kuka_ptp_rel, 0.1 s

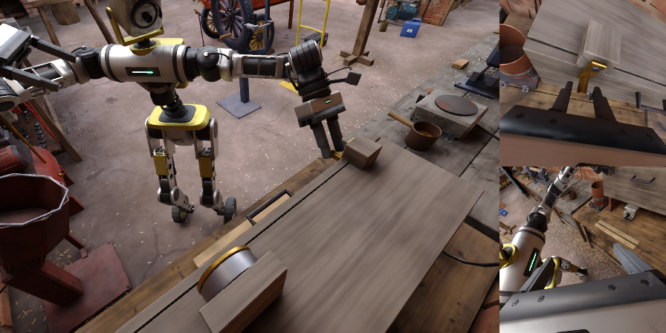R joints 91 31 -41 92 -52 93 -20, 366 -44 1310, -23 79 -56, 97 22 -10, 110. L joints 58 87 -29 94 -115 85 49, 448 591 1172, 55 37 -75, 70 -70 17, 38. Torso joints 433. Camera 860 452 1550, -67 -9 -73, -10 99 -3

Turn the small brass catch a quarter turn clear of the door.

L: PTP_REL {A1 -0.37, A2 0.03, A3 -0.24, A4 -0.27, A5 -0.01, A6 -0.69, A7 0.00}
